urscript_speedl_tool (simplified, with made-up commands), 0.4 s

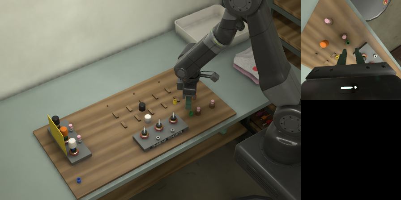R 140 1223 1221, 0 100 -1, -11 0 -99, 26. Base. Camera 2091, 0 70 71, 100 0 0

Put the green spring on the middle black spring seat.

speedl(in_tool([0.025, -0.023, 0.066, 0.00, 0.00, -0.37]), a=5)
rq_move(195)
set_base([0.000, 0.000, 0.000])
